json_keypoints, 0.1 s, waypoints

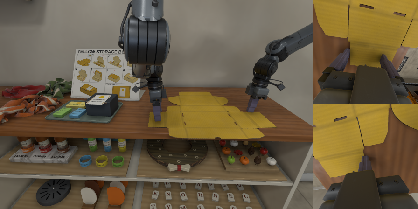R 305 -206 16, 1 10 -100, 100 -1 1, 0. L 247 242 17, -6 -10 -99, -100 1 6, 94. Base. Camera -456 219 383, 91 4 -41, 4 -100 -1
{"right": {"points": [303.6, -217.4, 135.7, 294.5, -205.7, 16.2, 314.5, -205.8, 16.3]}, "left": {"points": [254.2, 254.2, 136.1, 189.7, 242.2, 20.6, 303.4, 241.3, 13.4]}, "base": [0.0, 0.0, 0.000]}

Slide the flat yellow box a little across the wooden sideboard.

{"right": {"points": [298.1, -210.1, 155.4, 288.3, -197.5, 36.1, 308.6, -197.9, 36.1]}, "left": {"points": [243.0, 253.1, 145.9, 177.8, 240.6, 30.8, 291.6, 239.7, 22.9]}, "base": [-0.2, 0.4, 0.000]}
